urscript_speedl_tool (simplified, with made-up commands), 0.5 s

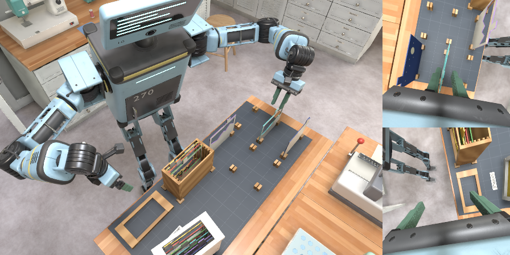R -247 809 435, 22 94 25, 75 1 -66, 110. L 349 811 768, -22 94 -25, -73 1 68, 26. Base. Camera 1004, 0 78 62, 100 0 0

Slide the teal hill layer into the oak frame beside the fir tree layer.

right: speedl(in_tool([0.000, 0.000, 0.000, 0.00, 0.00, 0.00]), a=5)
right: rq_move(0)
left: speedl(in_tool([-0.028, -0.007, 0.015, 0.00, 0.00, 0.00]), a=5)
left: rq_move(195)
set_base([0.000, 0.000, 0.000])
